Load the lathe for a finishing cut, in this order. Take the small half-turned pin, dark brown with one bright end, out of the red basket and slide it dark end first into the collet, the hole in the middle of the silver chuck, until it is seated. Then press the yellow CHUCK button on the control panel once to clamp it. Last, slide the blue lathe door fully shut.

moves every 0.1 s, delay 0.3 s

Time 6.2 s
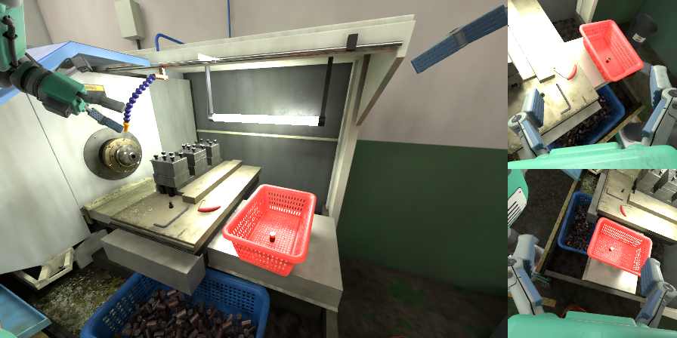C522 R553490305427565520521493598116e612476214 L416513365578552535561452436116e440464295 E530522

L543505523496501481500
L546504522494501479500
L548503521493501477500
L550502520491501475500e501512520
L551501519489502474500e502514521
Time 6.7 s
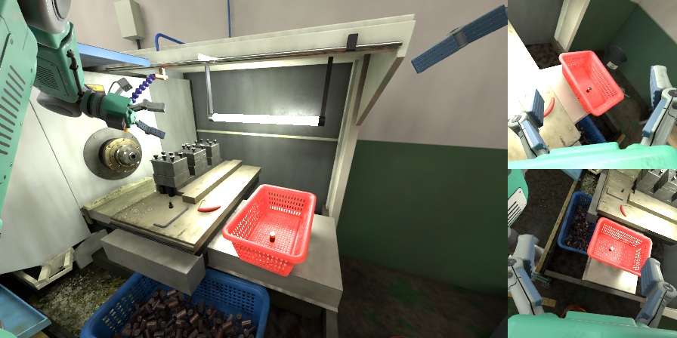C522 R553490305427565520521493598116e612476214 L438516378592527530540431439116e439468302 E530522

L550500517488501472500e500515521
L548498515486501470500e500515520
L546496513484501469500e500515520
L543496512482502468500e500516520
L539496511480502467500e500517520
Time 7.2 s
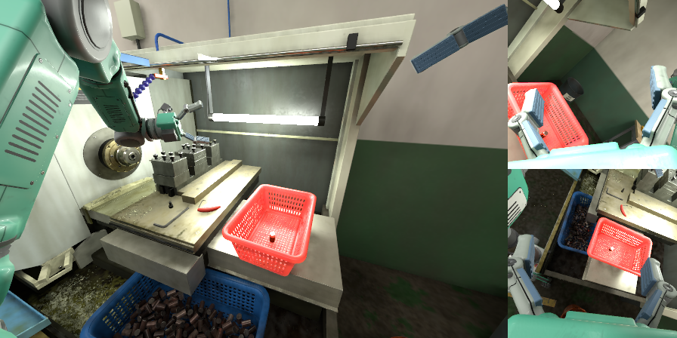C522 R553490305427565520521493598116e612476214 L464517389595484526497410456116e439474311 E530522

L535496511478502465500e500518519
L530497510476502464500e500519519
L526499509475503464500e500519518
L521500509475503463500e500519518
L517503508474503463500e500519517
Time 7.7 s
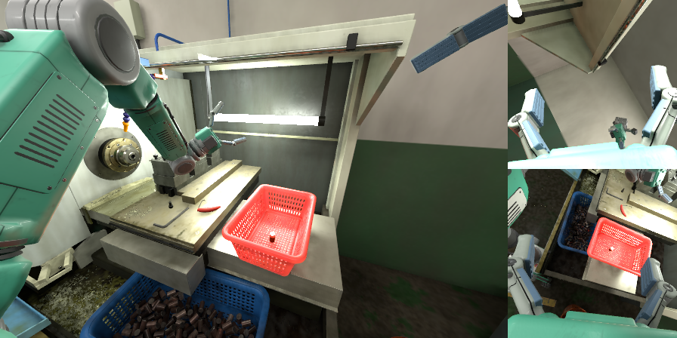C522 R553490305427565520521493598116e611476214 L485516397572441538440421490116e439483321 E530522

L514507507473503463500e500519516
L511512505473504463500e499519515
L509519503471506461500e497520515
L508526501469508458500e495521515
L508530499469509456500e494521514
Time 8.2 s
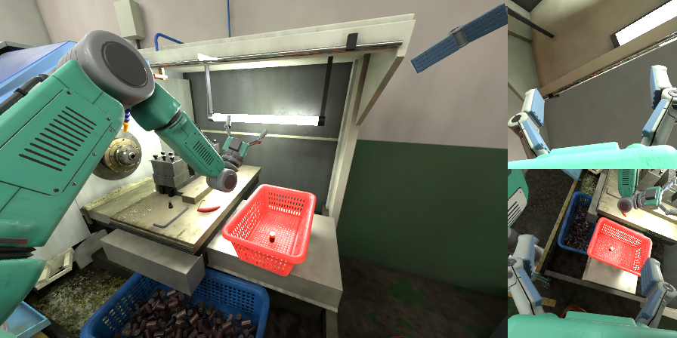C522 R553490305427565520521493598116e611476214 L493520402527431567404483520116e437492329 E530522

L508531495470508457500e493521513
L509531490471506457500e491520512
L509529486472504457500e491519511
L510527483473503458500e491518509
L511524480474501459500
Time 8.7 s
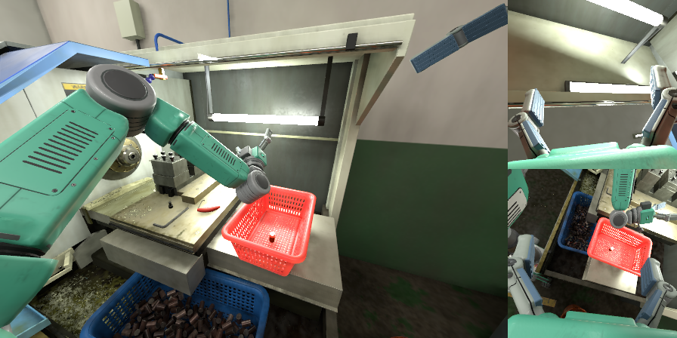C522 R553490305427565520521493598116e611476214 L498538400493476597436575515116e433502336 E530522

L511520477476499461500
L511515474477498463500
L510511473477496465500
L509507472478495467500
L508504472479495470500e489514504
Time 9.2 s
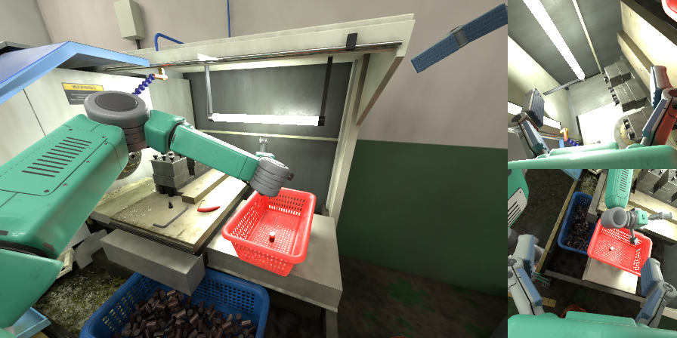C522 R553490305427565520521493598116e611476214 L504550390493522597498597477116e427511340 E530522

L507500472480495473500e489515504
L506498473481495475500e490513503
L505496474483494478500e491511503
L504494476484494480500e492510502
L503493478485495483500e493510502
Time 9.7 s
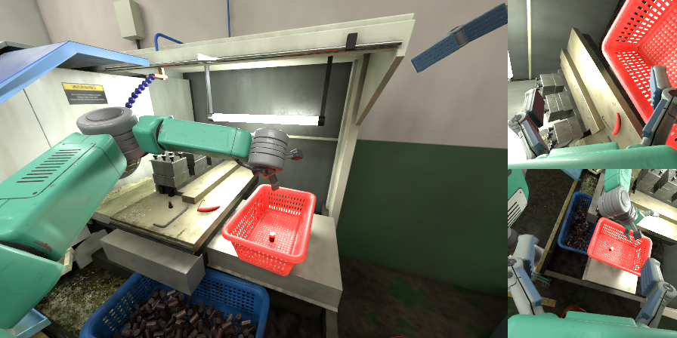C522 R553490305427565520521493598116e611476214 L508552374508560579554564446116e420518342 E530522

L502492480486496485500e493508501
L501492482488496487500e494507501
L501493484490496489500e495506501
L500493487492497492500e496505501
L500494489494498494500
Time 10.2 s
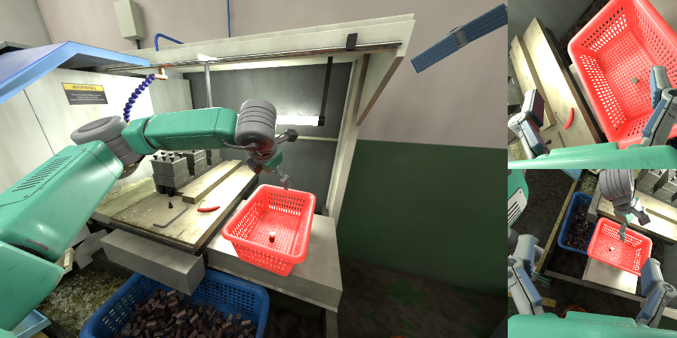C522 R553490305427565520521493598116e611476214 L510549364522574564574530439116e416522342 E530522

L500495492496498495500
L500496494497499497500
hold
hold
hold
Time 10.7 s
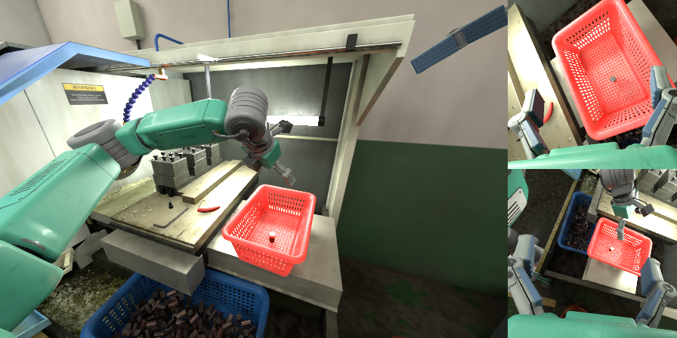C522 R553490305427565520521493598116e611476214 L510547360527577558578517440116e414524342 E530522

hold
hold
L500497497
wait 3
L502507500500500500460
L503517502500500500460
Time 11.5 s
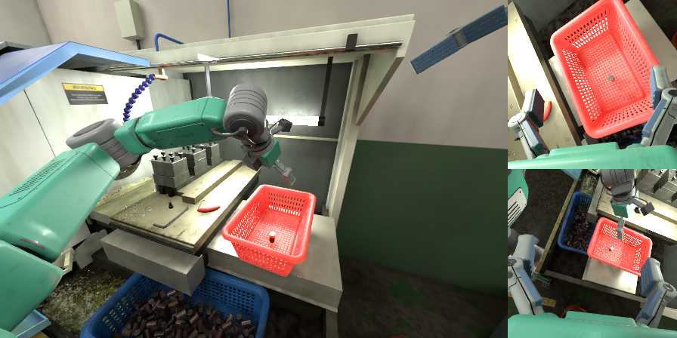C522 R553490305427565520521493598116e611476214 L510547359527577557578517440116e414523342 E530522

L503530504500500500460
L504538506e501522505
L504545506e502526505
L505547507501500500460e501526505
L505548507501500500472
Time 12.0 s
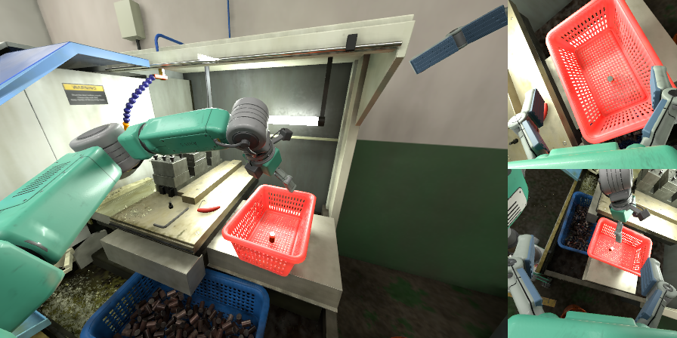C522 R553490305427565520521493598116e611476214 L511556361527577557578517440115e414529344 E530522

L505547506
L505545505
L504541505
L503531504
L502521503
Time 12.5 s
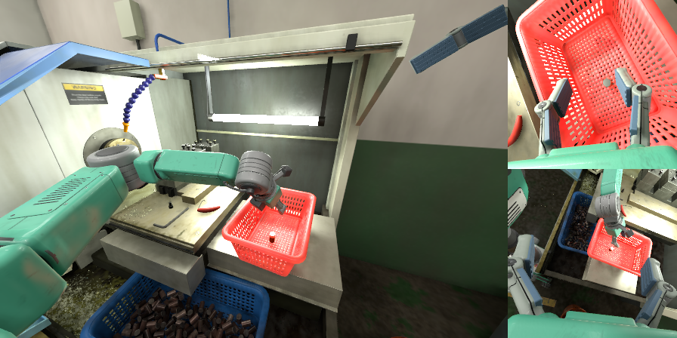C522 R553490305427565520521493598116e611476214 L513583365527577558578518440056e415542346 E530522

L502509500
hold
hold
hold
L500498499
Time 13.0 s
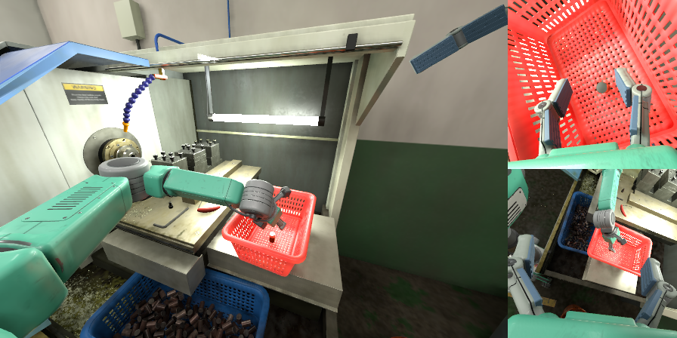C522 R553490305427565520521493598116e611476214 L515596368527577558578518440056e416546346 E530522

hold
L500503499500501500486
L499511499500502500500e498510500
Re500502503 L499519498500504500500e496514499
L498524498500505500500
L499520499500505499500
L498517498500503500500
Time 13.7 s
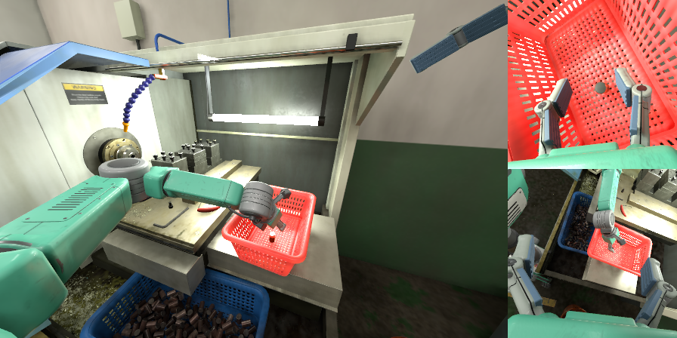C522 R553489305427565520521493598116e611476214 L515598368528577557577518438056e415548346 E530522

L499508499500502500500
hold
hold
L501498498
hold
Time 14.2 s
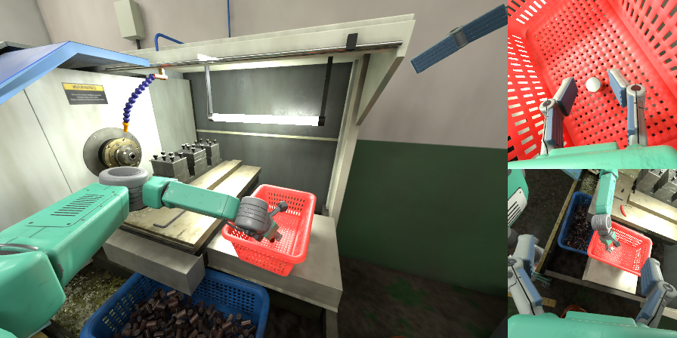C522 R553490305427565520521493598116e611476214 L514608368532577555573517433042e413553345 E530522

L500498499500500500460
L500498499500500500460
L500498499500500500460
hold
hold
L500498499501500500473
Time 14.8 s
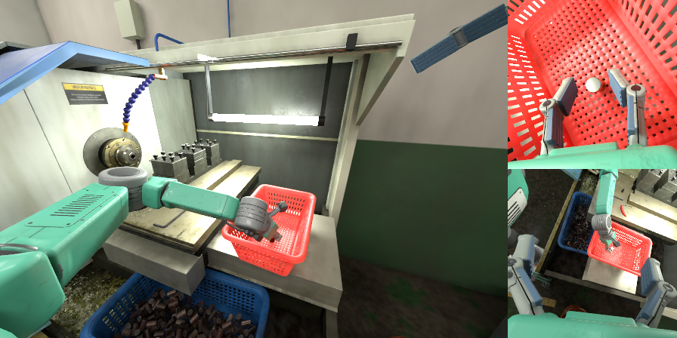C522 R553490305427565520521493598116e611476214 L514608367532577555573517433042e413553345 E530522

hold
L500498498500500500500
hold
hold
hold
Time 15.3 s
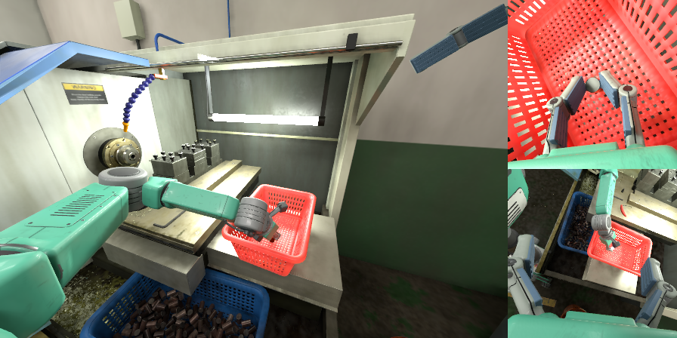C522 R553490305427565520521493598116e611476214 L514608367532577555573517433020e413553345 E530522

L501489499
L501478499
L500463499
L498453499
L492448501e491478497
Re500501503 L483449504501500501500e485481495
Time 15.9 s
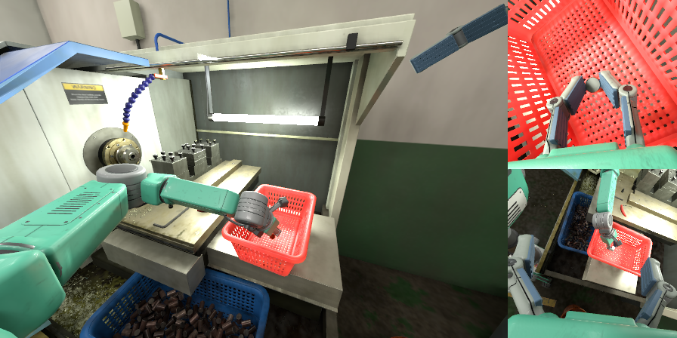C522 R553490305427565520521493598116e611476214 L514600368532577555573517434020e413548345 E530522

L471456507504499504500e479484493
L461464512508498507500e475484491
L452477514510497510500e471493489
L450482515510497510500
L448486515510497510500
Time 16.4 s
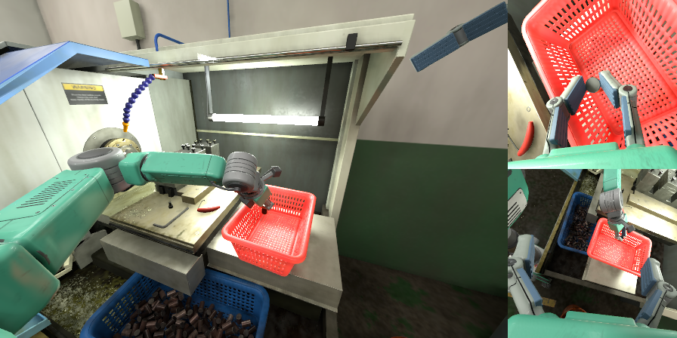C522 R553490305427565520521493598116e611476214 L502577371527575560572525435020e403538342 E530522

L448486515511498510500
L448486515510498510500
L449485515510497510500
L449485515510497510500
L449485515510497510500
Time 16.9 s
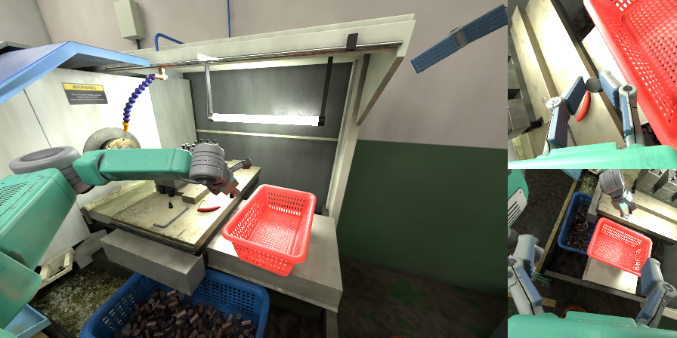C522 R553490305427565520521493598116e612476214 L474569379512566574568549445020e384537332 E530522

L449486514510498510500
L449486514511498510500
L449486515511497510500
L449486515510497510500
L448487515510497510500
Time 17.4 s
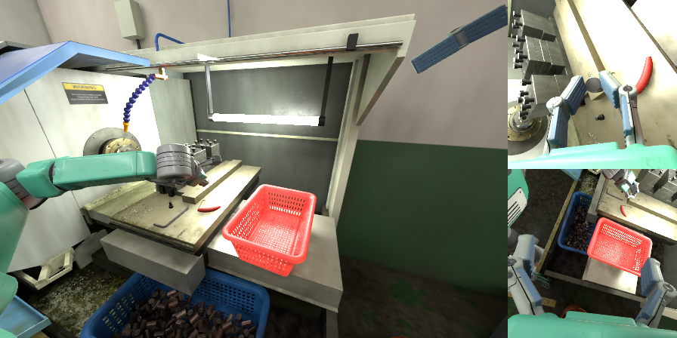C522 R553490305427565520521493598116e612476214 L446562388497553585559570459020e367541318 E530522

L448489515511498510500
L448492515511498510500
L449494515510498509500
L448496515510498509500e485507472
L449498515510497510500
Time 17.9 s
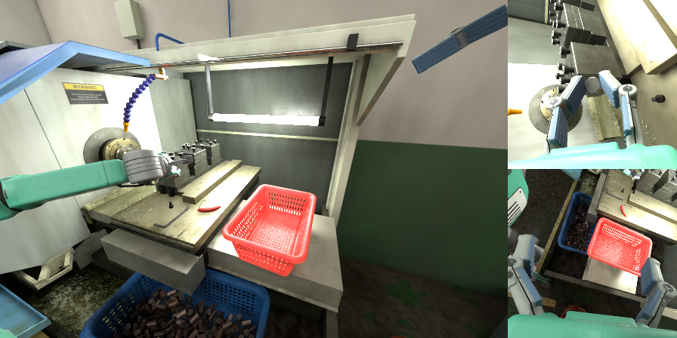C522 R553490305427565520521493598116e612477214 L418557397485534593545586476020e355548301 E530522

L449500515510497510500
L449501516511498509500
L449504517511498509500
L450505517510498510500
L451506520510498510500
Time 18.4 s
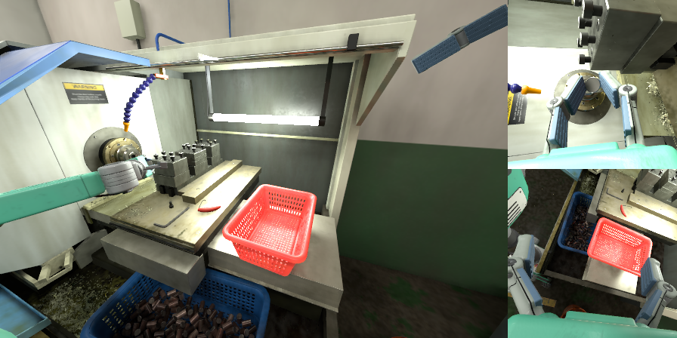C522 R554490305427565520521493598116e612477214 L387558407476511596528596496020e349552287 E530522

L453506523510498510500
L457506528510498509500
L460507531510497509500
L464508533510497509500
L470506533509498508500
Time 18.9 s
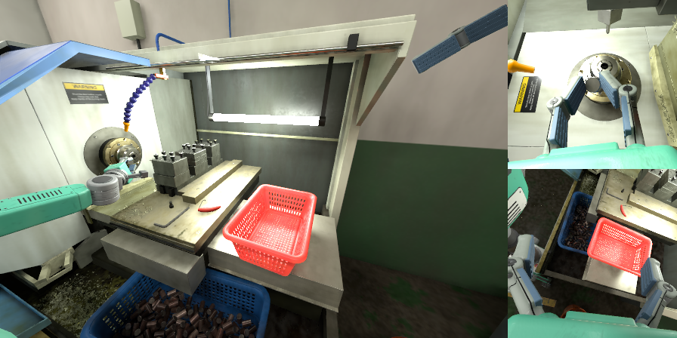C522 R554490305427565520521493598116e613477214 L363562418473491596511599513020e349554287 E530522

L479503526507499506500
L488500516505499504500
L495498507
L500496501
hold
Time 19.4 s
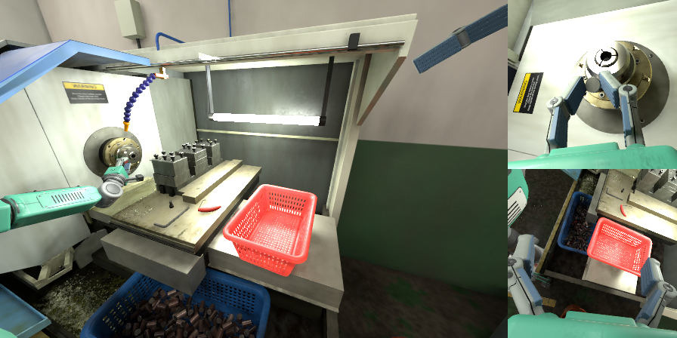C522 R554490305427565520521493598116e613477213 L348567433472474592497596526020e357551302 E530522

hold
L501497498501500500500
hold
L503498501501501500500
L506500505500503500500
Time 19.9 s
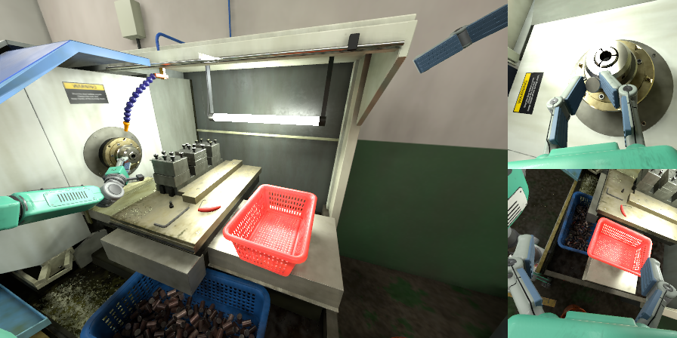C522 R554490305427565520521493598116e613477213 L348567434472473592497596527020e357551304 E530522

L507500512500504500500
L504499520500506500500
L503498524500505500500
L503497523
L504497518500497500500
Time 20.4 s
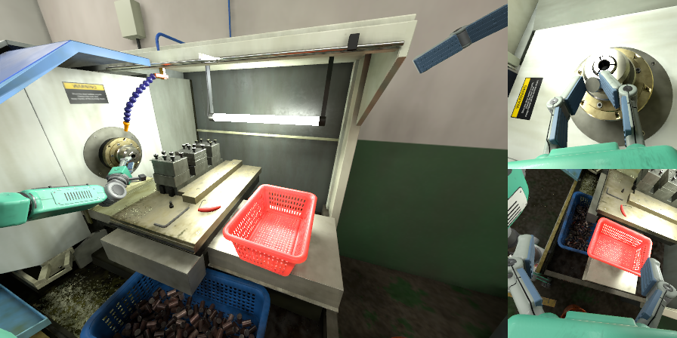C522 R554490305427565520521493598116e613477213 L349568441479473594499596528020e361549310 E530522

L504496512500492500500
L504496507500488500500
L503497504500486500500
Re498500504 L502498503500485500500e519504517
L502497502500486500500
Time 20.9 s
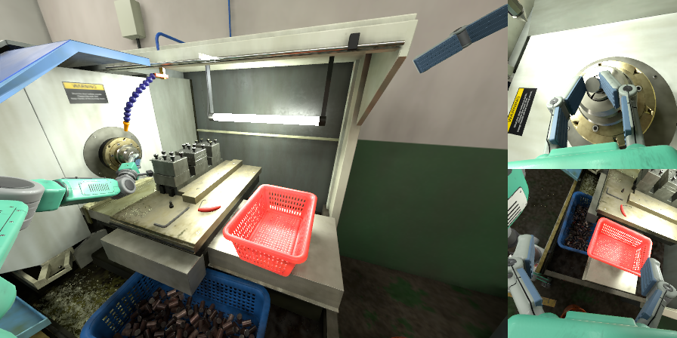C522 R554490305427565520521493598116e613477213 L351567450468473591496596527020e371548321 E530522

L502498501500488500500
L501497500501490500500
L501497499500493500500
L501497499500497500500
hold
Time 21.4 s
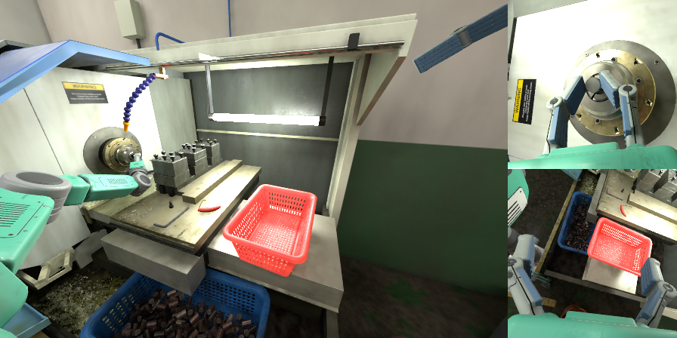C522 R554490305427565520521493598116e613477213 L351568451449472581490596526020e379549328 E530522

hold
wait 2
L501496497
L501495496
hold
hold
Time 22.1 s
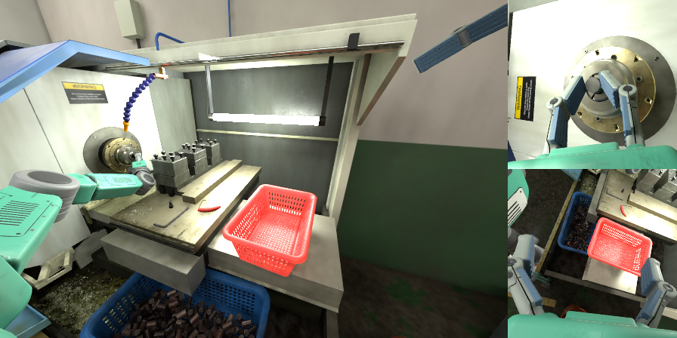C522 R554490305427565520521493598116e613476213 L351568452448473581490596526020e380549329 E530522

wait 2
L500498499
L498498499
L498497499
L497497499
L497497499
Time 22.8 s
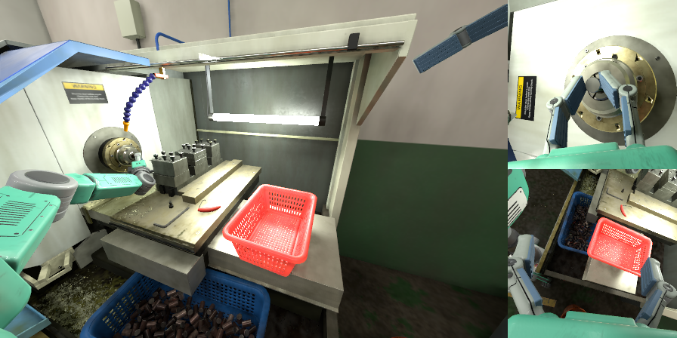C522 R554490305427565520521493598116e613477213 L351568452448473581490596526020e380549329 E530522

hold
L500497498
hold
hold
L498497499
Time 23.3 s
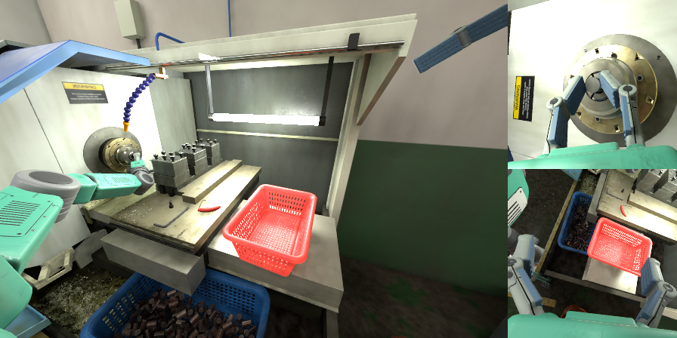C522 R554490305427565520521493598116e613477213 L350568452448473581490596526020e380549329 E530522

L496497500
L495497500
L495497499
L495497499
L495497499
L496497499
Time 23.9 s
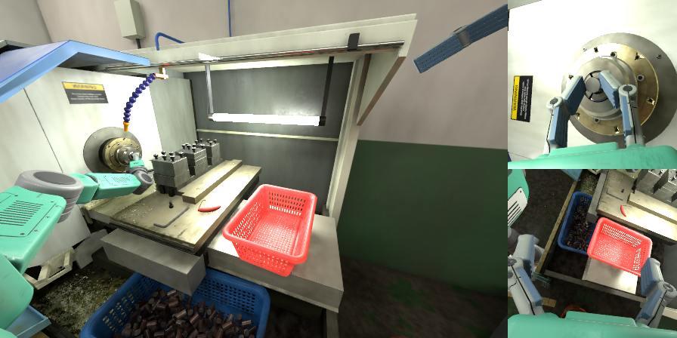C522 R554490305427565520521493598116e613477213 L347567453448473581490596526020e381550330 E530522

L496497499
hold
hold
L498497498
L499497498
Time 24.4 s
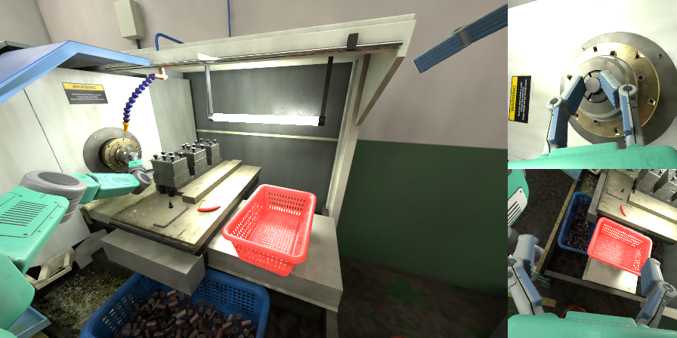C522 R554490305427565520521493598116e612476213 L346567454448473581490596526020e381550331 E530522

hold
hold
L499497498
hold
L499497498500500500512
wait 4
